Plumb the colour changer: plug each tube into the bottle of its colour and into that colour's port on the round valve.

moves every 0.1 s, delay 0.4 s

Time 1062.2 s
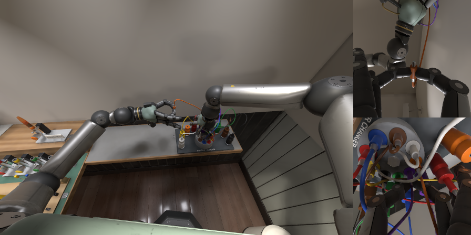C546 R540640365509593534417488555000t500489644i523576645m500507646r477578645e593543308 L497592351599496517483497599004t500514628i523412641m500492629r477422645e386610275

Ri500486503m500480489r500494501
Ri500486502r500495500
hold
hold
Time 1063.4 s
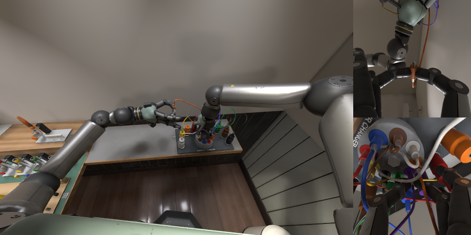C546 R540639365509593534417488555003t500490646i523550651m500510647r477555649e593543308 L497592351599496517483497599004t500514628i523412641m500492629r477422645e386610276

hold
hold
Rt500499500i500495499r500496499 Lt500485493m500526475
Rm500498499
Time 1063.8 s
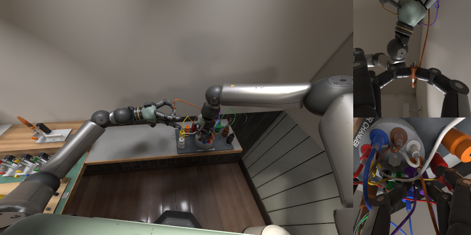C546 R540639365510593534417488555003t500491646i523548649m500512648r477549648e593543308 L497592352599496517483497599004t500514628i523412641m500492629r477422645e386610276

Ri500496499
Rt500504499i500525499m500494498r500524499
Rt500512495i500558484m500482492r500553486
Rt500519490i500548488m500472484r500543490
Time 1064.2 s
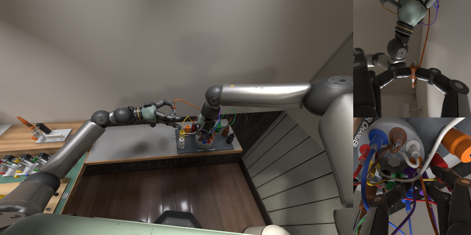C546 R540639365509593534417488555003t500490645i523542649m500511647r477546647e593543308 L497592351599496517483497599004t500514628i523412641m500492629r477422645e386610276

Rt500521488i500526492m500468481r500520494
Ri500498501r500501500
Rr500497501
Ri500494503r500497501
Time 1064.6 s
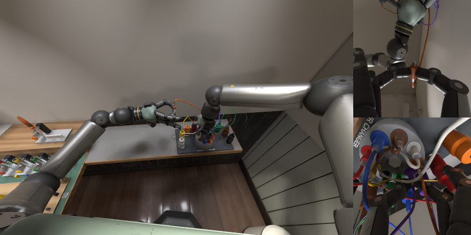C546 R540639364510593534417489555001t500491645i523576645m500510646r477577644e593543308 L497592352599496517483497599004t500514629i523412641m500492630r477422645e386610276

Ri500495503r500495502
Ri500494503
Ri500487505r500488505
Ri500487505r500488504
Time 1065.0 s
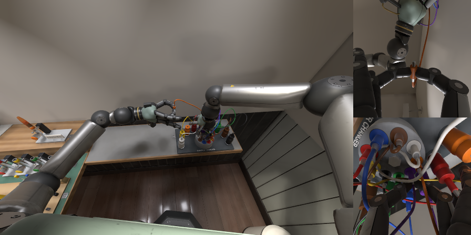C546 R540640364510593534417489555000t500492644i523584642m500509646r477581644e593543308 L497592351599496517483497599004t500514629i523412641m500492630r477422645e386610276

Ri500486505
Ri500486504r500493502
Ri500486504m500477488r500494501
Ri500486503m500480490r500494501
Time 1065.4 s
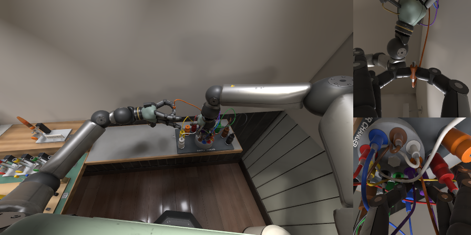C546 R540640365509593534417488555000t500492644i523574646m500509646r477573647e593543308 L497592351599496517483497599004t500514629i523412641m500492630r477422645e386610276

Ri500486503
hold
hold
Ri500502498r500497500
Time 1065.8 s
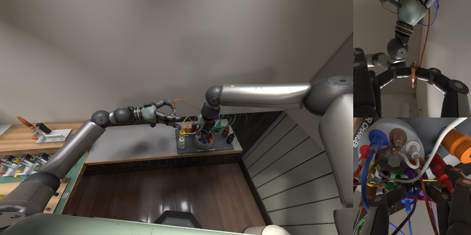C546 R540640364509593534417488554000t500492644i523563650m500509646r477563649e593543308 L497592351599496517483497599004t500514629i523412641m500492630r477422645e386610276

Rm500482492
Rr500497500
Ri500501499m500482491r500497499
Rt500518490m500481491r500497499
Rr500496499
Rr500495500
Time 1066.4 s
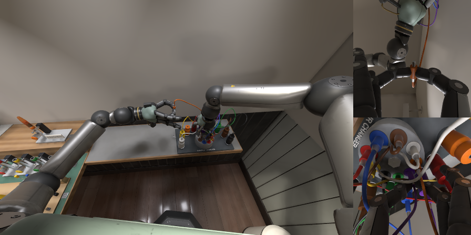C546 R540640364509594534417488554000t500493644i523558650m500510647r477559650e593543308 L497592352599496517483497599004t500514629i523412641m500492630r477422645e386610276

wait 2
R501499500501498500500
R503499500501496500500
R503500499500496500500r500496499
R502502499
R501503499500499500500r500496499
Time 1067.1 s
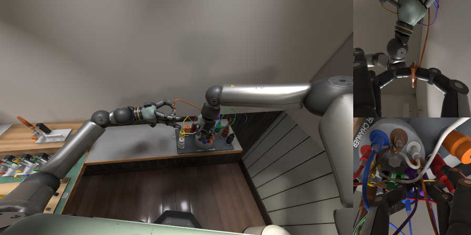C546 R540640364509594534417488554000t500493643i523559650m500511647r477552649e593543308 L497592352599496517483497599004t500514629i523412641m500492630r477422645e386610276

R501504499t500516491r500496499
Rm500479490r500496499
Rr500496499
R500503498
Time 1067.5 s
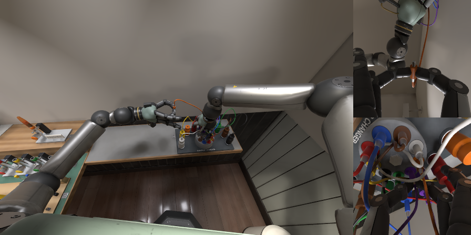C546 R540640365508593535414488550000t500494643i523559650m500512647r477549648e594543307 L497592351599496517483497599004t500514629i523412641m500492630r477422645e386610276

hold
hold
R500502498
R500501498
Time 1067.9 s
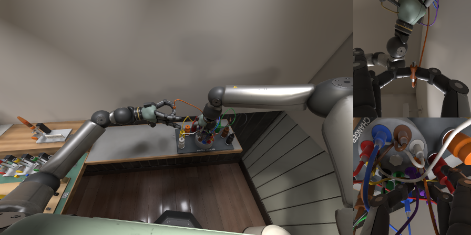C546 R541640365507593536414488549000t500495642i523559650m500512647r477544647e595544307 L497592352599496517483497599004t500514629i523412641m500492630r477422645e386610276

R500500498
R500499498
hold
R500499498
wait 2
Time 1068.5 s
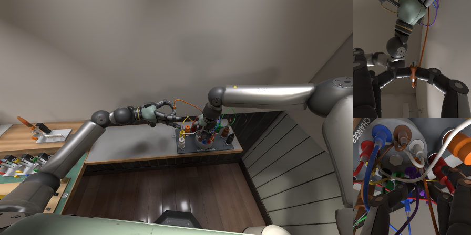C546 R541640365508593535414488549000t500496642i523559650m500512647r477544647e595543307 L497592352599496517483497599004t500514629i523412641m500492630r477422645e386610276

Rt500486503i500495500m500503500r500501500
Ri500489501m500504500
Rt500486502i500489501m500505500 Lt500485491m500526476
Rt500489501i500490500
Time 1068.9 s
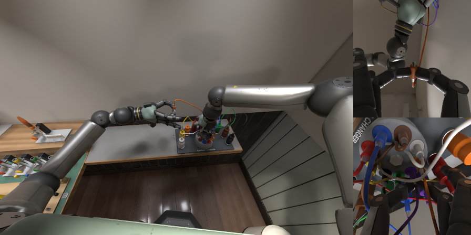C546 R541640364508593535414488549000t500496642i523559650m500512647r477544647e595543307 L497592351599496517483497599004t500514629i523412641m500492630r477422645e386610275

Rt500495501i500493500m500500501
Rt500499501i500495499m500498500
Rt500503502i500495499
Rt500506501i500496499
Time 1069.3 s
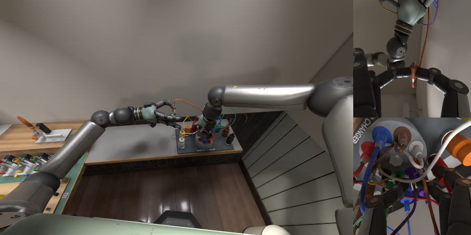C546 R540640364507593535414488549013t500485644i523549650m500516647r477544647e595543307 L497592351599496517483497599004t500514628i523412641m500492630r477422645e386610276

Rt500508501i500496499m500499500
Rt500508499i500496499
Rt500501499i500496499
Rt500496499i500496498
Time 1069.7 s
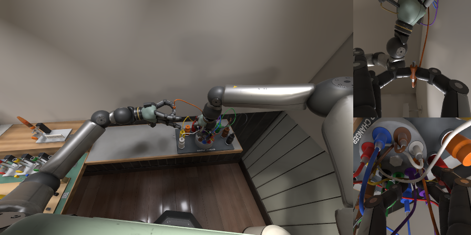C546 R540640364508593535414489549013t500484645i523542649m500515647r477544647e595543307 L497592351599496517483497599004t500514628i523412641m500492630r477422645e386610276

Rt500492499i500497498
R499498499500502501500t500494500i500498499
R498497498500504502500t500498500
R497498498501505501500
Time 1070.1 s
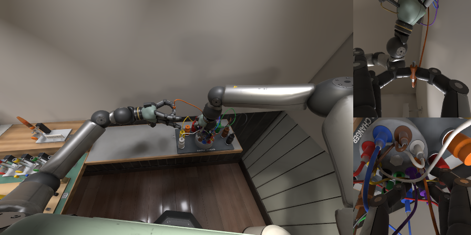C546 R541640364508593535414489549007t500490645i523537648m500514647r477545647e595543307 L497592351599496517483497599004t500514628i523412641m500492630r477422645e386610276

R497499498501505501500m500500499
hold
hold
Rm500501500
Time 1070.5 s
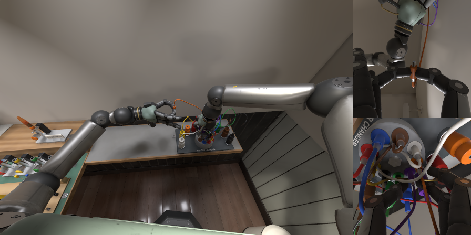C546 R540639364507593535415487552012t500484644i523535647m500514647r477545647e595543307 L497592351599496517483497599004t500514628i523412641m500492630r477422645e386610276

hold
Rt500505500m500492499
R500499499500501500500m500492499
hold
Rt500507500m500496499
Rt500510500m500493499
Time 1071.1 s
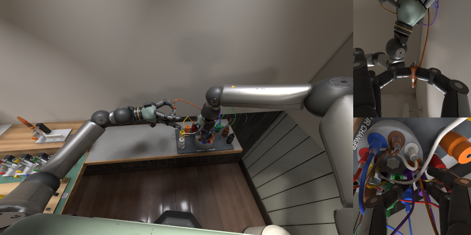C546 R539639364508593535418486555012t500485644i523535647m500514646r477545647e594544308 L497592351599496517483497599004t500514628i523412641m500492630r477422645e386610275

Rt500511499m500491497
Rt500512498m500490497
Rt500512496m500488495
Rt500512493
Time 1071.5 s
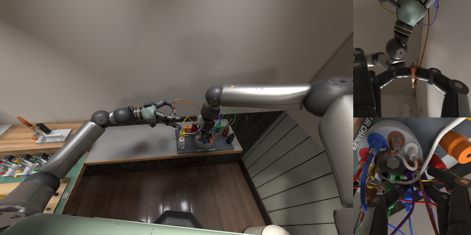C546 R539639364509593535418487556004t500488645i523535647m500509646r477545647e593544308 L497592351599496517483497599004t500514628i523412641m500492630r477422645e386610276

Rt500508494
hold
hold
hold
R501499499
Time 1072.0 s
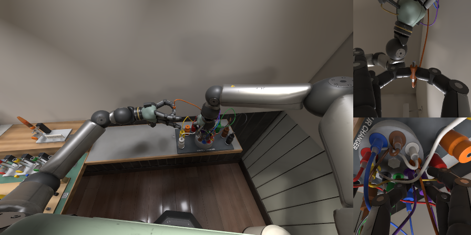C546 R539639364509593535418487556002t500491647i523535647m500510648r477545647e593544308 L497592352599496517483497599004t500514628i523412641m500492630r477422645e386610276

R502499498
hold
R502499498t500501500m500495497
Rm500493496
Rt500502499m500492496
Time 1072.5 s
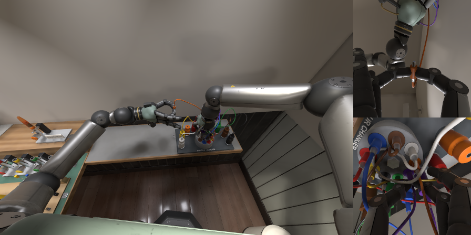C546 R539639364509593535418487556002t500490645i523535647m500509647r477545647e593544308 L497592351599496517483497599004t500514628i523412641m500492630r477422645e386610276

Rt500504499m500489495
Rt500505498m500488495
Rt500507497
hold
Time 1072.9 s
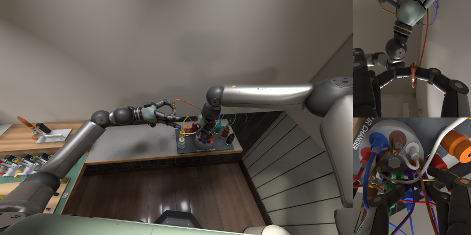C546 R540639364509593535418487556003t500489646i523535647m500509647r477545647e594544307 L497592351599496517483497599004t500514628i523412641m500492630r477422645e386610275

R501498499
hold
hold
Rt500504498i500528501m500496498r500525499
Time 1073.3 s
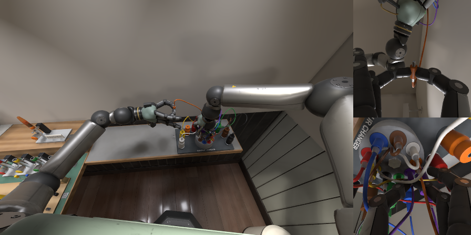C546 R540639364509593535418487556002t500489645i523535647m500509646r477545647e594544307 L497592351599496517483497599004t500514628i523412641m500492630r477422645e386610275

Rt500512494i500564486m500484492r500554486
Rt500520489i500553489m500473484r500543489
Rt500522488i500524492m500469481r500519494
Ri500497501r500501500
Ri500493504r500497501
Rr500496501
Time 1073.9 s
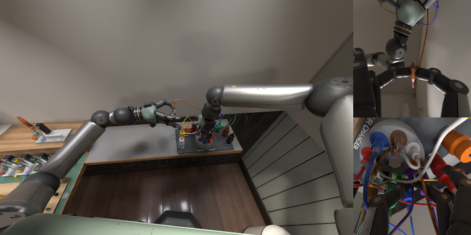C546 R540639364509593535418487556001t500490645i523577645m500509646r477578645e594544307 L497592351599496517483497599004t500514628i523412641m500492630r477422645e386610275

Ri500492504r500499500
Ri500490505r500488504
Ri500487506r500487505
Ri500487505r500488504
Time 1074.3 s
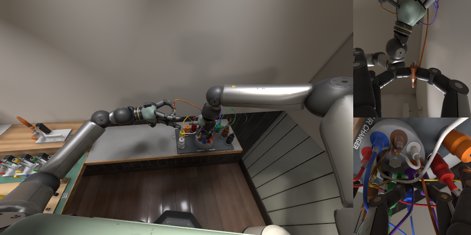C546 R540639364509593535418487556000t500490644i523584642m500508646r477580644e594544307 L497592351599496517483497599004t500514628i523412641m500492630r477422645e386610275

Ri500486504r500491502
Ri500486504r500494501
Ri500486503r500494501
Ri500486503m500480490r500494501
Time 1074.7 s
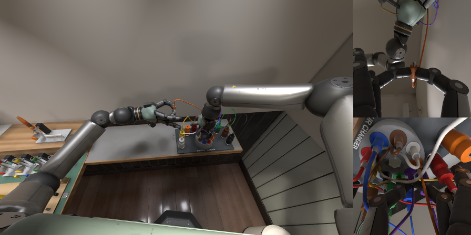C546 R540639364509593535418487556000t500490644i523573647m500508646r477569648e594544307 L497592351599496517483497599004t500514628i523412641m500492630r477422645e386610275

hold
Ri500494500r500496500
R501498499r500496500
Ri500498499m500478489
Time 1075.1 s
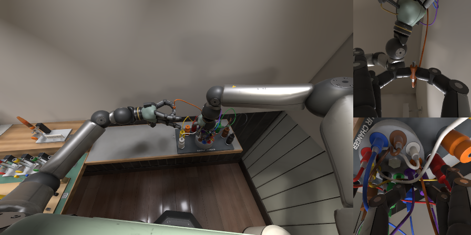C546 R540639364509593535418487556000t500491644i523558652m500508646r477561650e594544307 L497592351599496517483497599004t500514628i523412641m500492630r477422645e386610275

Rt500519490i500497499r500496500
Ri500496499
R501501498i500496499m500477488r500496499
R501506498
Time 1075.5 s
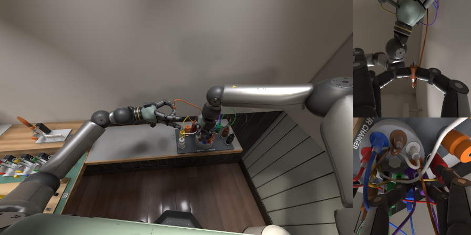C546 R540639364509593535418487556000t500492644i523549652m500510647r477555650e594544307 L497592351599496517483497599004t500514628i523412641m500492630r477422645e386610275

R502511497
R503516497
R503519497i500495499r500495499
R503519497
R502519498t500511495i500495499r500495499
R502519498i500495499m500477490r500495499
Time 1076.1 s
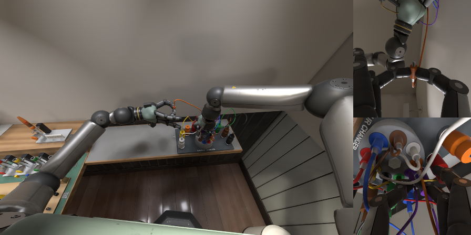C546 R540640364509593536418486556000t500494643i523544651m500512647r477551649e594545308 L497592352599496517483497599004t500514628i523412641m500492630r477422645e387610276

R501515498m500477491r500494499
R501510498i500496499r500492499
R500507499
R500504499
